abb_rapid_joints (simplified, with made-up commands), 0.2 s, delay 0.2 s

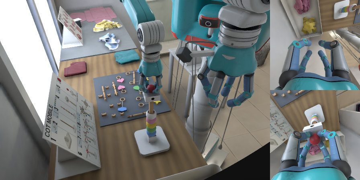R joints 101 20 -101 68 -68 70 162, 501 -17 322, 0 0 -100, 17 98 0, 24, tips 0 -18 122, 18 0 123, 0 19 123, -19 0 122. L joints 96 39 -70 44 -86 103 -65, 604 256 495, 0 0 -100, 0 -100 0, 30, tips 0 22 123, 22 0 123, 0 -22 123, -22 0 123. Torso joints 637. Base. Camera 946 348 771, -55 -56 -62, -68 73 -6
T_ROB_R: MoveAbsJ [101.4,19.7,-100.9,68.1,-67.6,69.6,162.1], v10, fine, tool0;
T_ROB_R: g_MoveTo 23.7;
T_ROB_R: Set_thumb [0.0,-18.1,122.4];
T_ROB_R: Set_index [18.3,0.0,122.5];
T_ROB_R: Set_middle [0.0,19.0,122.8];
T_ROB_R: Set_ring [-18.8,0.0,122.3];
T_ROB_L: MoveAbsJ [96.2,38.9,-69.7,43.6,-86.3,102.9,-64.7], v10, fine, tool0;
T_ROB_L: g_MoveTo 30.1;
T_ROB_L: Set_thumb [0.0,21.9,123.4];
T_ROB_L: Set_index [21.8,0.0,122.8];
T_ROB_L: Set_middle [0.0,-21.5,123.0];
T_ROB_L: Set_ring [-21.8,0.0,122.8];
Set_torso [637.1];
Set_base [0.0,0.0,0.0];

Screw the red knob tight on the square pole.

T_ROB_R: MoveAbsJ [101.5,19.6,-101.0,68.0,-67.5,69.6,162.9], v10, fine, tool0;
T_ROB_R: g_MoveTo 28.7;
T_ROB_R: Set_thumb [0.0,-21.4,122.8];
T_ROB_R: Set_index [21.6,0.0,122.8];
T_ROB_R: Set_middle [0.0,22.2,123.0];
T_ROB_R: Set_ring [-22.0,0.0,122.5];
T_ROB_L: g_MoveTo 30.2;
T_ROB_L: Set_index [22.1,0.0,122.8];
T_ROB_L: Set_middle [0.0,-22.0,122.7];
T_ROB_L: Set_ring [-22.0,0.0,122.8];
